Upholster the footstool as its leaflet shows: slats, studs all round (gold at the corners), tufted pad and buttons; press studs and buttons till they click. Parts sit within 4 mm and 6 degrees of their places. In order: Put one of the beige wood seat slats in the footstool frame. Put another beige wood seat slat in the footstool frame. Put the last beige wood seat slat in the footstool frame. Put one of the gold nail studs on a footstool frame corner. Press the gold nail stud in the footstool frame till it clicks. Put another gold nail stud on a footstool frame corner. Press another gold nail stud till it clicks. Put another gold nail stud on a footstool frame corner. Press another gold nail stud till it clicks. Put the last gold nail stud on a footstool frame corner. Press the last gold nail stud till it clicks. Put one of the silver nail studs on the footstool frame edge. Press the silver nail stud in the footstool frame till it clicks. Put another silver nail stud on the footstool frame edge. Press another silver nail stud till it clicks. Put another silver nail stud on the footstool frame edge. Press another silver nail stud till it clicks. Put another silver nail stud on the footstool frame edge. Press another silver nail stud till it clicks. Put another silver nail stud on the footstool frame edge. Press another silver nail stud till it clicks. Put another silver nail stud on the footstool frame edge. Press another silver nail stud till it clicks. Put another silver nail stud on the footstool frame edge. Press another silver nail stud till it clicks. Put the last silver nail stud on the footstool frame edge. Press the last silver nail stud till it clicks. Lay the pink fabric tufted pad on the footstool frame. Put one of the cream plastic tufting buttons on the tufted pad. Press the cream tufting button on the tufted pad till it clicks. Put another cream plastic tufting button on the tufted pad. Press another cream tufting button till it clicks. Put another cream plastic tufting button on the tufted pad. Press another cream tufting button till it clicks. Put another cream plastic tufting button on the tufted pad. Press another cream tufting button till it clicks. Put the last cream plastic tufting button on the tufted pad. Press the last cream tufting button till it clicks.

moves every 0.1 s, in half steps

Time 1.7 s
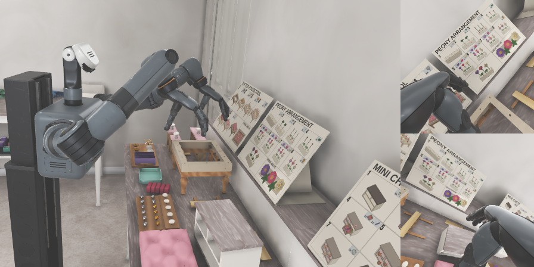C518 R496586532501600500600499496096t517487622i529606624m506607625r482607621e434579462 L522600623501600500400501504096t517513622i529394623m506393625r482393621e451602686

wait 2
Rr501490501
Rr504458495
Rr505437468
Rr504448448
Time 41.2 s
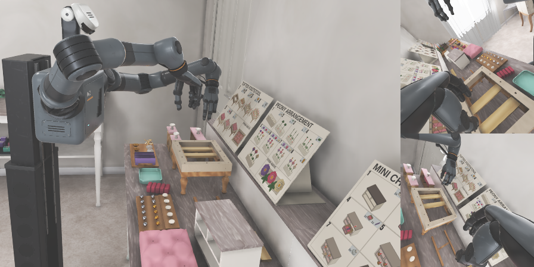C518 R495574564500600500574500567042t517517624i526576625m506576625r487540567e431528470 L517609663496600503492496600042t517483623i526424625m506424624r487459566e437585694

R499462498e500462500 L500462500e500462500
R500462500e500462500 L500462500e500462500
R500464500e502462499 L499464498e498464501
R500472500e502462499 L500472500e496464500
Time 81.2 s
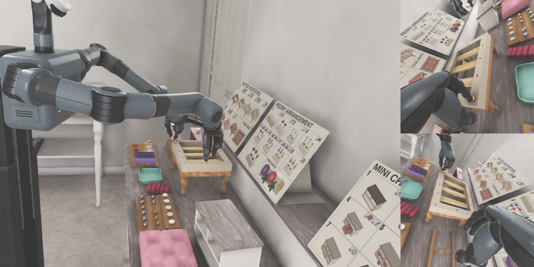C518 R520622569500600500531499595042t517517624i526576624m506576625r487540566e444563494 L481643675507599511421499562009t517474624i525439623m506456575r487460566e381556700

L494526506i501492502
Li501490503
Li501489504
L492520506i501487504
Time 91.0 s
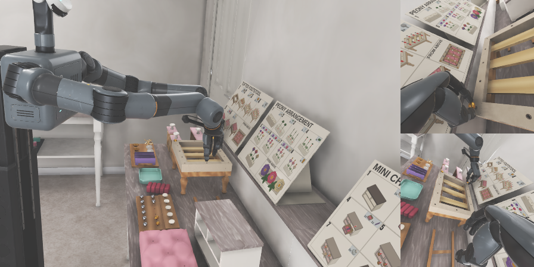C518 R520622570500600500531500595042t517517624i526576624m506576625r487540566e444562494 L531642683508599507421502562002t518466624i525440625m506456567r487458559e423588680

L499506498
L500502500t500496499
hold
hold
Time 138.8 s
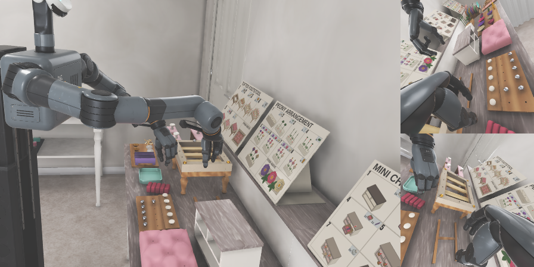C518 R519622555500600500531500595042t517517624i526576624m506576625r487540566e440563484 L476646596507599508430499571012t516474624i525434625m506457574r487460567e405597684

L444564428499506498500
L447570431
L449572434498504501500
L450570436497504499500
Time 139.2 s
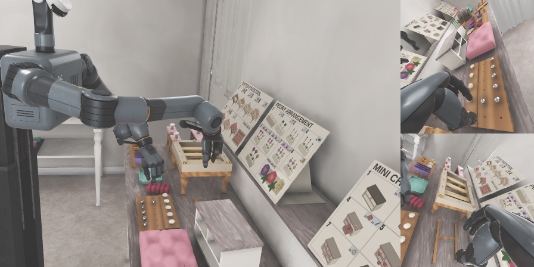C518 R519622555500600500531500595042t517517624i526576624m506576625r487540566e440563484 L465661581507599507432499573012t516474624i525434625m506457574r487460567e402610675

L457564444497504499500
L469554462
L485542481500502500500
L494522494
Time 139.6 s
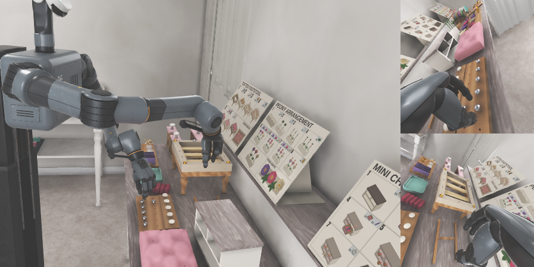C518 R519622555500600500531500595042t517517624i526576624m506576625r487540566e440563484 L459672574507599507433500574012t516474624i525434625m506457574r487460567e398618668

hold
hold
L501500502
L501502502
L503510501
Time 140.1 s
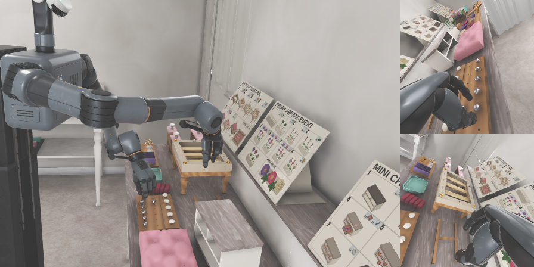C518 R519622555500600500531500595042t517517624i526576624m506576625r487540566e440563484 L459672574507599507433500574012t516474624i525434625m506457574r487460567e398618668

L502520499
L502524499
L502524499
L500518500
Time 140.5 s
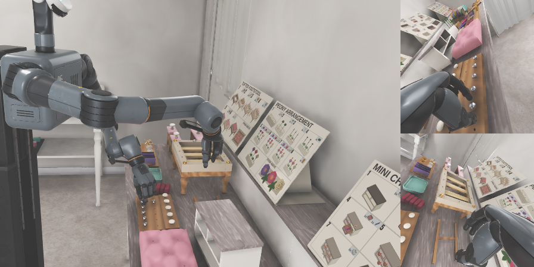C518 R519622555500600500531500595042t517517624i526576624m506576625r487540566e440563484 L460677574507599507433500574012t516474624i525434625m506457574r487460567e397619666

L500512500
hold
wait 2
Lt500494500i499504501
hold
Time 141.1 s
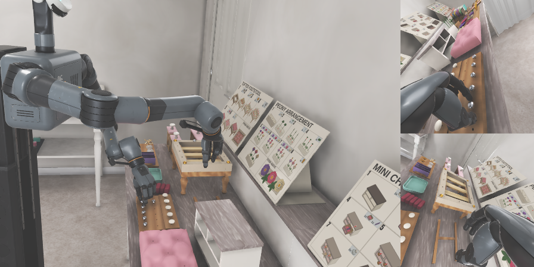C518 R519622555500600500531500595042t517517624i526576624m506576625r487540566e440563484 L460678574507599507433500574011t517473624i525434625m506457574r487460567e397619666

Lt500494500i499505500
L498502501500500500500t500494499i499508499
Lt500494499i499508499
Lt501499499i500502499
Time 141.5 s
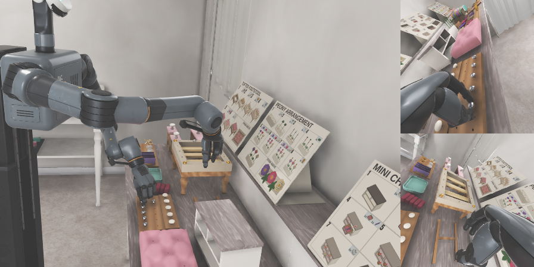C518 R519622555500600500531500595042t517517624i526576624m506576625r487540566e440563484 L460678574508599506433500574002t516467624i525440626m506457574r487460567e397619666

Lt501496499i499505498r500500499
Lt501492497i499509496m500500497r500500497
Lt501489497i499511496
Lm500500497r500500497
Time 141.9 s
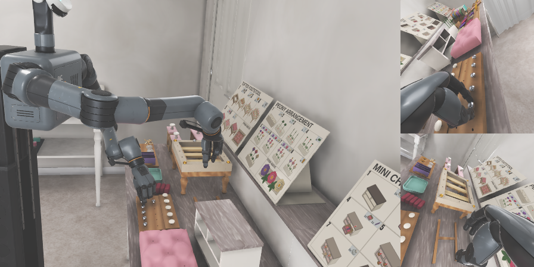C518 R519622555500600500531500595042t517517624i526576624m506576625r487540566e440563484 L460678574508599507433500574001t516466623i525440625m506456572r487460564e397619666

L500492500m500500497r500500497
L500476500t503491498m500500497r500500497
L507454505m500500497r500500497
L518438513m500500497r500500497e526478520
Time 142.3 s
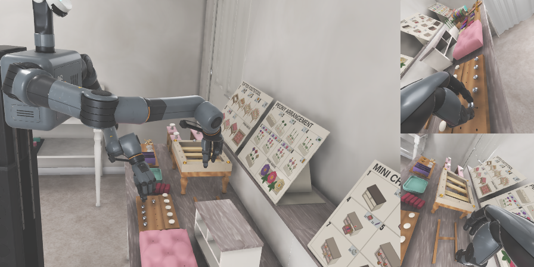C518 R519622555500600500531500595042t517517624i526576624m506576625r487540566e440563484 L460673574508599507433500574000t516465623i525440625m506456569r487460561e398618667

L536430522500498500500e535470524
L554428533500496500500m500500497r500499498
L564426541500496500500
L567428541501496502500
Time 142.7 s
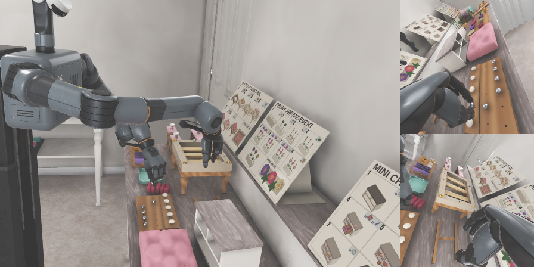C518 R519622555500600500531500595042t517517624i526576624m506576625r487540566e440563484 L471658581508599507431501573000t516465623i525440625m506456565r487459558e405611673

L568428543501496502500m500499498r500499499
L566430544500494500500
L569434549
L570442556500496500500
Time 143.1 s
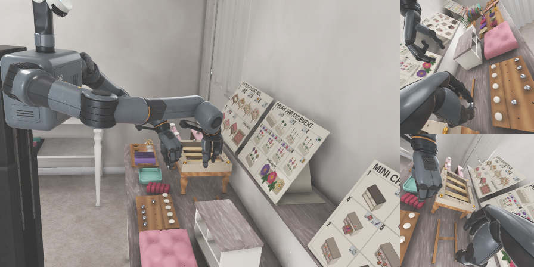C518 R519622555500600500531500595042t517517624i526576624m506576625r487540566e440563484 L485643590507599507429500571001t516465623i525440625m506455563r487458557e413601678

L573452561500494500500
L574464567500494500500
L572474573500496500500
L573484579500496500500
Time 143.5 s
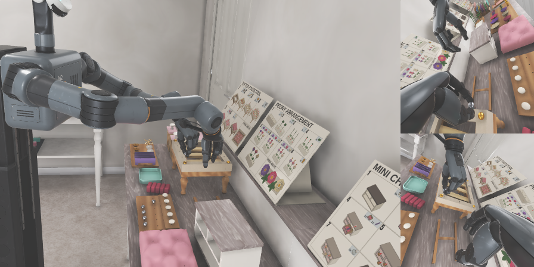C518 R519622555500600500531500595042t517517624i526576624m506576625r487540566e440563484 L501634605507600507427500568001t516465623i525441625m506455563r487458557e417593681

L569494579500494500500
L570498581501494497500
L569502583501496497500
L569504583500496500500
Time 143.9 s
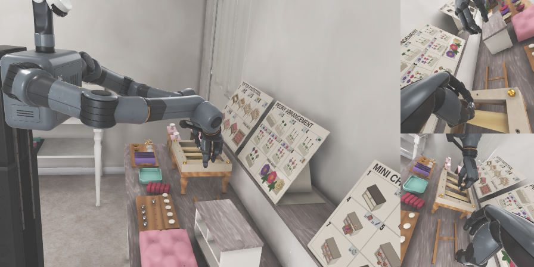C518 R519622555500600500531500595042t517517624i526576624m506576625r487540566e440563484 L516633622507600507424500565001t516465623i525441625m506455563r487458557e419589682

L568502582500496500500
L567502580502496499500
L567502580502494499500
L564502575
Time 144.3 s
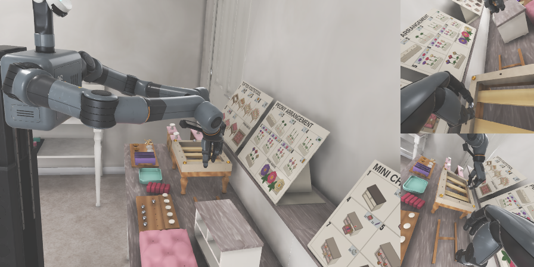C518 R519622555500600500531500595042t517517624i526576624m506576625r487540566e440563484 L530634640506600508422500563001t516465623i525441625m506455563r487458557e425586679

L550508560
L530516536501498497500
L514516518
L504506507502498499500
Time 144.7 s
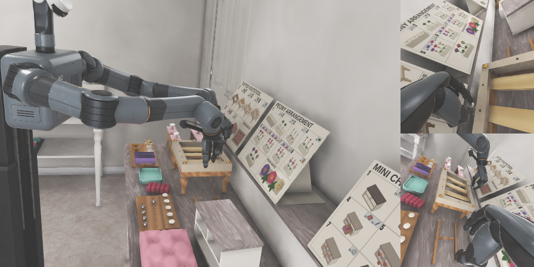C518 R519622555500600500531500595042t517517624i526576624m506576625r487540566e440563484 L538637649506600508421500562001t516465623i525441625m506455563r487458557e429586675

hold
hold
hold
L500510500496500500500
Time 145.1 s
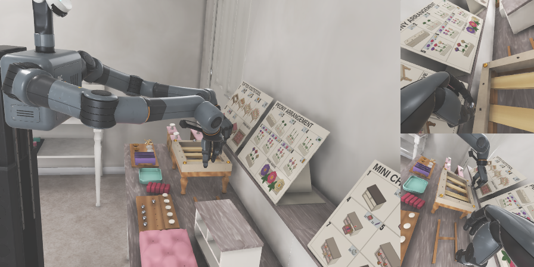C518 R519622555500600500531500595042t517517624i526576624m506576625r487540566e440563484 L538637649506599508421500562001t516465623i525441625m506455563r487458557e429586675

L500516500491500500500
L500518500
L500514500
L500514500
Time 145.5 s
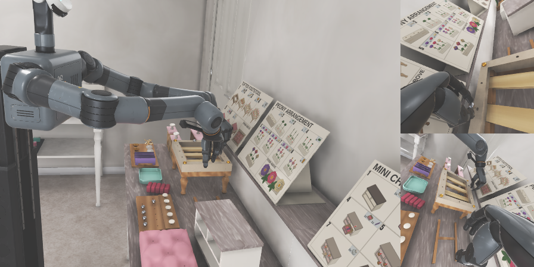C518 R519622555500600500531500595042t517517624i526576624m506576625r487540566e440563484 L538640649506600504421502562001t516465623i525441625m506455563r487458557e429588674

L500514500
L500512500
L499512498
Lt504490497r500499499
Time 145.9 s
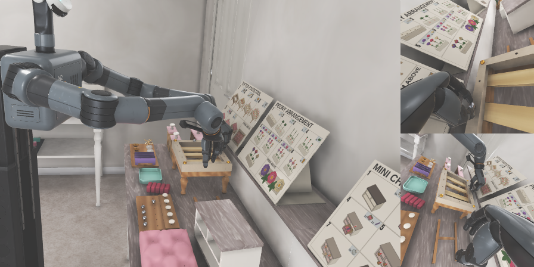C518 R519622555500600500531500595042t517517624i526576624m506576625r487540566e440563484 L538643649506600504421502562001t516465623i525441625m506455563r487458557e430589674

hold
hold
L500502500t501495499i499505499
Lt499500500i500501500r500501501
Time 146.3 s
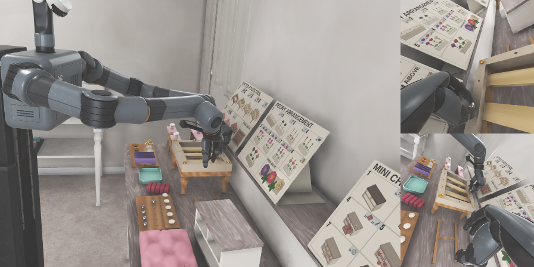C518 R519622555500600500531500595042t517517624i526576624m506576625r487540566e440563484 L538644649506600504421502562001t517465623i525440625m506455563r486457556e430589673

Lt499501500i500499500
L500496500t500502500i500499500
L500486500t500502500i500498500
L497478504t500503500i500497500
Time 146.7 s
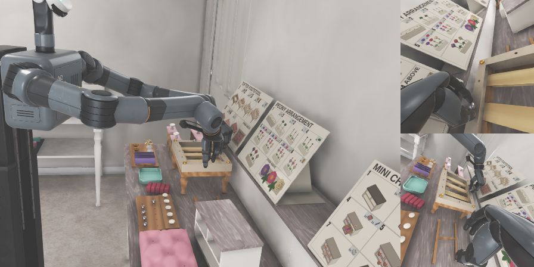C518 R519622555500600500531500595042t517517624i526576624m506576625r487540566e440563484 L538643649506600504421502562004t516468624i525439625m506455563r487458557e430589674

L488482511t501506500i501495500m500501504r500501503
L479494520m500501507r500501505
L479502520m500501509r500502506
L487508514m500500506r500501506
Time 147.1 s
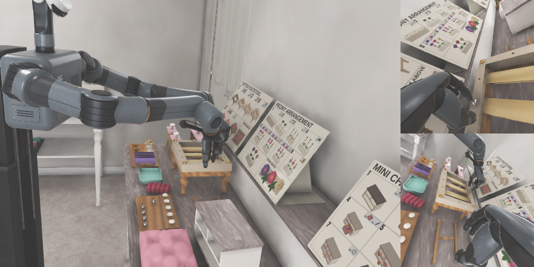C518 R519622555500600500531500595042t517517624i526576624m506576625r487540566e440563484 L535641652507600504421502562012t517473624i525434625m506457570r487459562e426588677

L495516507m500500504
L500522500r500500503
L499526498m500500502
L498530501
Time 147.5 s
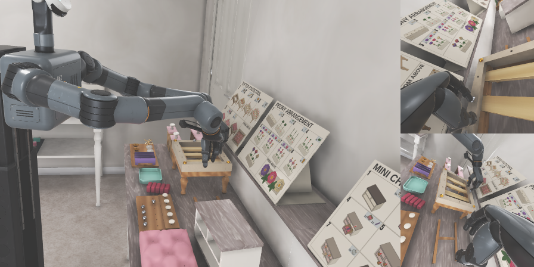C518 R519622555500600500531500595042t517517624i526576624m506576625r487540566e440563484 L535642653508600504421504561010t517474624i525437624m506457574r487460566e426589677

L496530502i500496501
Li500495501
L497528504i500494502
Li501493502
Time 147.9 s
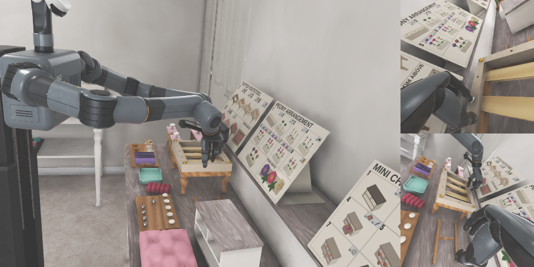C518 R518622555500600500531500595042t517517624i526576624m506576625r487540566e440563484 L535643653508600503421505561010t517474624i525437623m506457575r487460566e426589677

L497524504i501492502
L497510504i501491502e500492504
L495494498
L482476478501502502500i501492502
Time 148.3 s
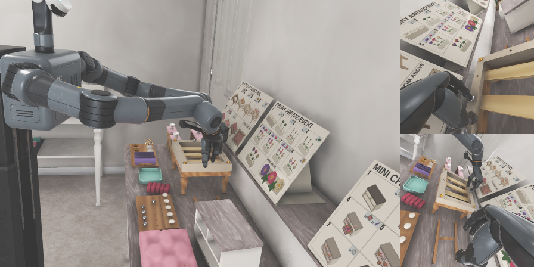C518 R519622555500600500531500595042t517517624i526576624m506576625r487540566e440563484 L534642653507600504421503561013t517474624i525432625m506457575r487460566e425588678

L463466452
L443472435503504501500i500503500
L432488423i499505499
L431498417501506502500i499505499
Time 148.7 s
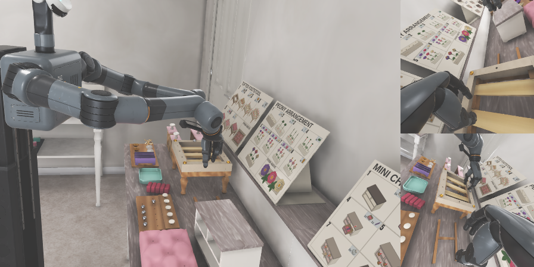C518 R519622555500600500531500595042t517517624i526576624m506576625r487540566e440563484 L523637640507600505423502563014t517474624i526431626m506457575r487460566e418587683

L434500417
L434500417500506500500
L432500418500506500500i500501500
L429500418501506502500
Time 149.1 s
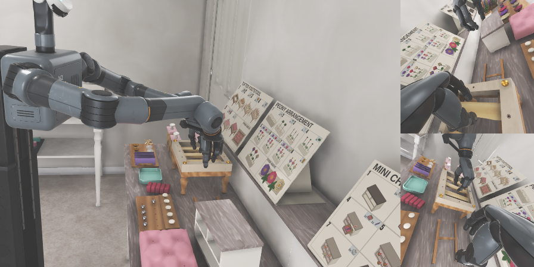C518 R519622555500600500531500595042t517517624i526576624m506576625r487540566e440563484 L509637622507600505425502566013t517474624i525433625m506457575r487460566e413589685

L429502418
L432510418500504500500
L435520419500506500500
L436532423501506502500
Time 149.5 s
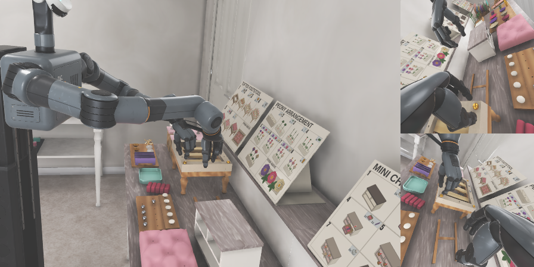C518 R519622555500600500531500595042t517517624i526576624m506576625r487540566e440563484 L494639605507600505427502569012t517474624i525433625m506457575r487460566e411595683

L438544426501506502500
L443554431500506500500
L445564434502506499500
L448572439502504499500
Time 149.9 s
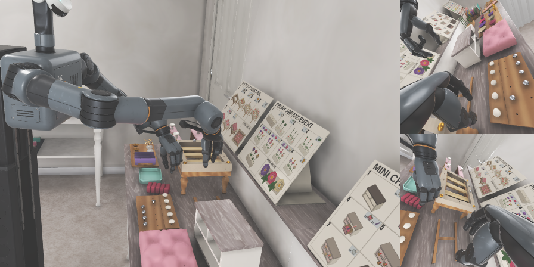C518 R519622555500600500531500595042t517517624i526576624m506576625r487540566e440563484 L482651589507600506430500572012t517474624i525433625m506457575r487460566e409605676

L451574442500504500500
L454574447500506500500
L461566453
L474554468500502500500
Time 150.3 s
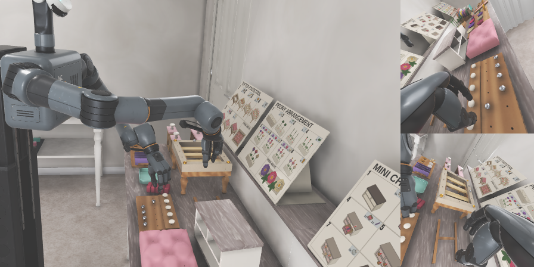C518 R519622555500600500531500595042t517517624i526576624m506576625r487540566e440563484 L472666578507599507433500574012t517474624i525433625m506457575r487460566e405615668

L487538484
L495522496
hold
hold
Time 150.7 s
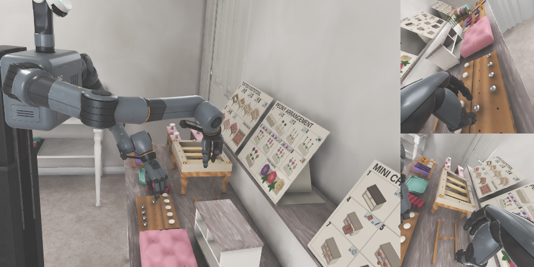C518 R519622555500600500531500595042t517517624i526576624m506576625r487540566e440563484 L471672576507600507433500574012t517474624i525433625m506457575r487460566e403617666

hold
L498508501
L498518501
L500524500
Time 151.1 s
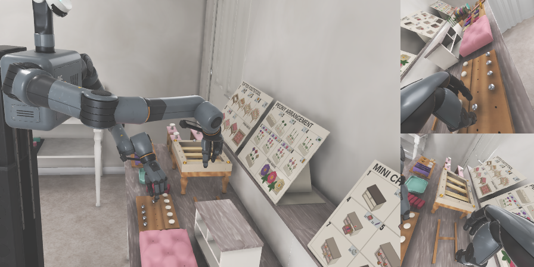C518 R519622555500600500531500595042t517517624i526576624m506576625r487540566e440563484 L471674576507600507433500574012t517474624i525433625m506457575r487460566e403617666

L500524500
L500518500
L500510500
L500504500
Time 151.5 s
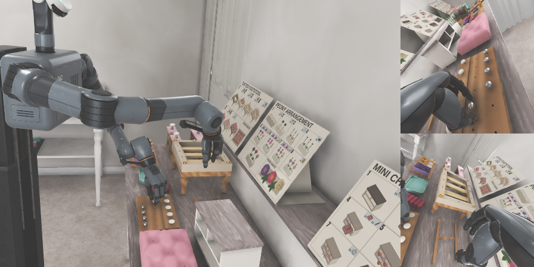C518 R519622555500600500531500595042t517517624i526576624m506576625r487540566e440563484 L471678576507600507433500574012t517474624i525433625m506457575r487460566e402618665

hold
hold
L500500500t500495500i499505500
hold
Lt500495500i499506500
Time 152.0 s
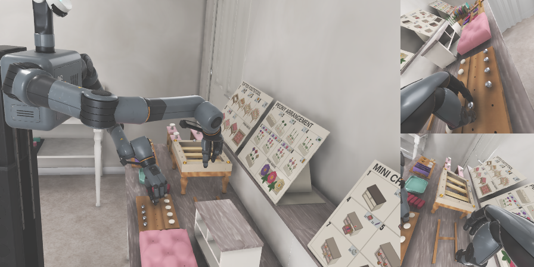C518 R519622555500600500531500595042t517517624i526576624m506576625r487540566e440563484 L471678576507600507433500574006t517470624i525438625m506457575r487460566e402618665

Lt500495500i499506500
Lt500495500i499506500
Lt500499499i500502499
Lt501496498i500506497m500500499r500500499
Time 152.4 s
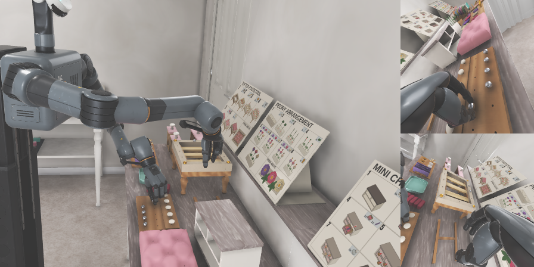C518 R519622555500600500531500595042t517517624i526576624m506576625r487540566e440563484 L471678576507600507433500574003t516468624i525440625m506457575r487460566e402618665

Lt501492497i499509496m500500497r500500497
Lt501489497i499511496
Lm500500497r500500497
L498490501t502490498m500500497r500500497
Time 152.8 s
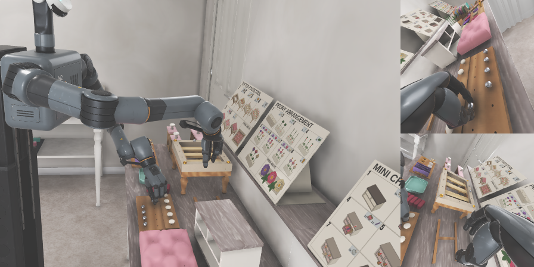C518 R519622555500600500531500595042t517517624i526576624m506576625r487540566e440563484 L471678576507600507433500574001t515467623i525441625m506457571r487460563e402618665

L498472501t503491498m500500497r500500497
L509454504m500500497r500500497
L527438508
L550432514500498500500t503492498i499508497m500500497r500499497
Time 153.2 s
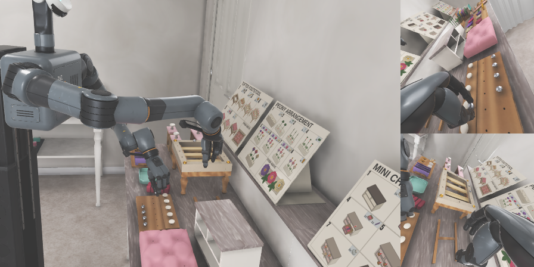C518 R519622555500600500531500595042t517517624i526576624m506576625r487540566e440563484 L474667577508599506433501574001t516467623i525441625m506457568r487460560e405616667

L570430522500496500500t503496499i500505499m500500497e553464510
L582432527500494500500t502497499m500499498r500499499
L586432529500494500500m500499500r500499501
L583434529500496500500
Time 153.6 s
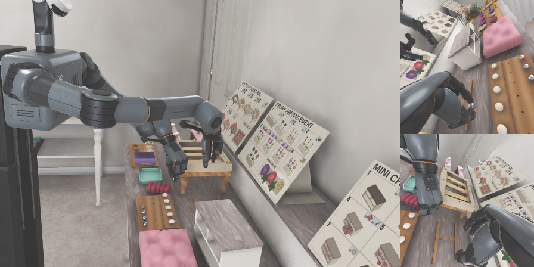C518 R519622555500600500531500595042t517517624i526576624m506576625r487540566e440563484 L492652583507600507430501571003t517468623i525441625m506456566r487459559e416608669

L585434532500496500500m500500501
L584440539500494500500
L584448548500494500500t501495499m500500501r500500501
L582456561500494500500t501493499i499506498
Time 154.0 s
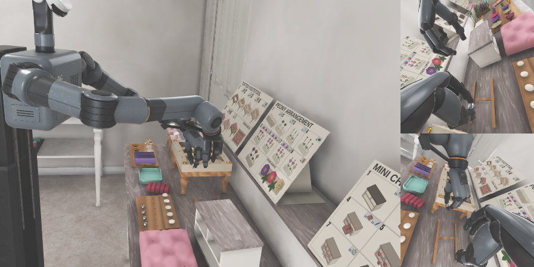C518 R519622555500600500531500595042t517517624i526576624m506576625r487540566e440563484 L510640592507600507427500569003t517468623i525441625m506456567r487458559e425600669

L578468570500494500500t501495499i499505498
L575476578502494499500t502494499i500506498m500500499r500500499
L570486585502494499500t502493498i499507497
L566492587499494498500t502492498i499508497m500500498r500499498
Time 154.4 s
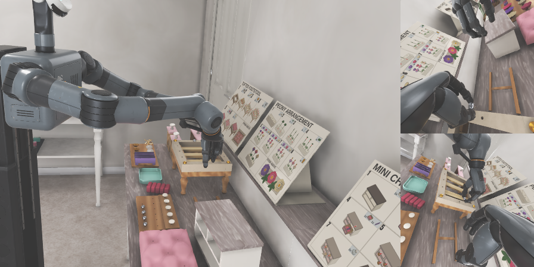C518 R519622555500600500531500595042t517517624i526576624m506576625r487540566e440563484 L526636610506600508424500565002t517468624i525441625m506456566r487458559e429594670

L564496591499494498500t502491497i499509497m500500498r500499498
L563496589500494500500t502490497i499510497
L559496586500494500500m500499498
L546502566i499510496r500500499
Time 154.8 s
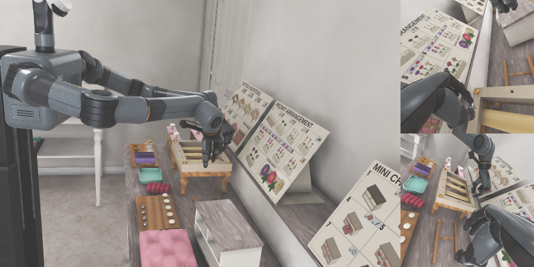C518 R519622555500600500531500595042t517517624i526576624m506576625r487540566e440563484 L539635628506600507422500562002t516467623i525441625m506455564r486457557e433589670

L529512541502498499500
L515514519502498499500
Lt502493498i499508497
Lt502496499i499505498
